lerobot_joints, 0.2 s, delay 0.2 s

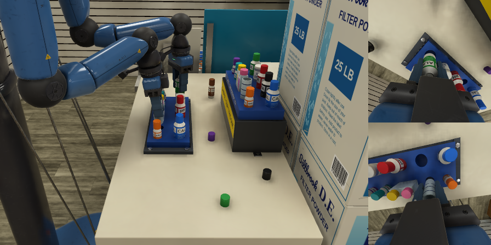R joints -40 -8 110 -7 -96 51, 345 -24 93, 15 -3 -99, -20 -98 0, 28. L joints -9 3 98 0 -101 28, 449 159 90, 0 1 -100, 33 -94 -1, 34. Torso joints 845. Base. Camera 235 -915 566, 18 85 -50, 98 -20 1
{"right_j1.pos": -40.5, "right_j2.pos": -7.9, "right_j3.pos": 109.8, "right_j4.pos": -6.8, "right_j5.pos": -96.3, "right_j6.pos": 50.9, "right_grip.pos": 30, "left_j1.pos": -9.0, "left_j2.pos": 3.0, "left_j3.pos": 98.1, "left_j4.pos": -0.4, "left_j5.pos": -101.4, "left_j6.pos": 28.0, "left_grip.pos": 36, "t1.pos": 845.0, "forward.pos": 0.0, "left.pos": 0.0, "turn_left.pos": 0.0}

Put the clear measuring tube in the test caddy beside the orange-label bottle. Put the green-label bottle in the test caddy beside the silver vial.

{"right_j1.pos": -40.3, "right_j2.pos": -7.8, "right_j3.pos": 108.1, "right_j4.pos": -6.5, "right_j5.pos": -94.9, "right_j6.pos": 51.0, "right_grip.pos": 1, "left_j1.pos": -8.8, "left_j2.pos": 2.7, "left_j3.pos": 96.8, "left_j4.pos": 0.0, "left_j5.pos": -99.1, "left_j6.pos": 27.9, "left_grip.pos": 0, "t1.pos": 845.0, "forward.pos": 0.1, "left.pos": 0.1, "turn_left.pos": 0.0}
